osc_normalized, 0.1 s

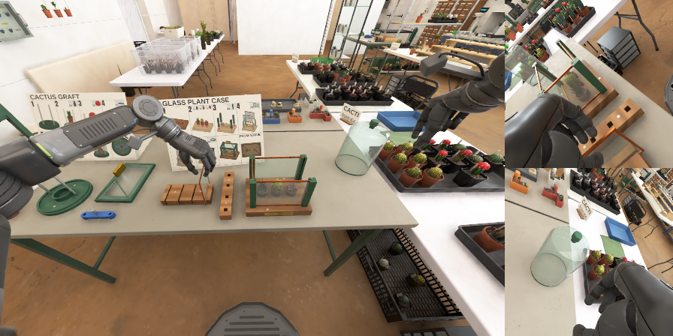R 460 -419 300, 0 0 -100, 88 -48 0, 16, tips 15 25 124, 15 69 126, 6 43 74, -10 40 66, -22 39 60. L 499 163 147, 0 -2 -100, 13 99 -2, 19, tips 15 -31 124, 21 -65 125, 4 -64 125, -12 -64 121, -28 -66 110. Base. Head -1 40. Camera 109 -2 537, 72 -1 -69, -1 -100 0

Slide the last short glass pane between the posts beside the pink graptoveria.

[0.000, 0.000, 0.000, 0.000, 0.000, 0.000, 0.67, 0.000, 0.000, 0.000, 0.000, 0.000, 0.000, 0.000, 0.000, 0.000, 0.000, 0.000, 0.000, 0.000, 0.000, 0.000, 0.001, -0.002, -0.053, 0.000, 0.000, 0.000, 0.73, 0.000, -0.007, 0.001, 0.000, 0.008, 0.000, 0.000, 0.008, 0.000, 0.000, 0.010, 0.000, 0.000, 0.010, 0.000, 0.000, 0.000, 0.000, 0.000, 0.000]
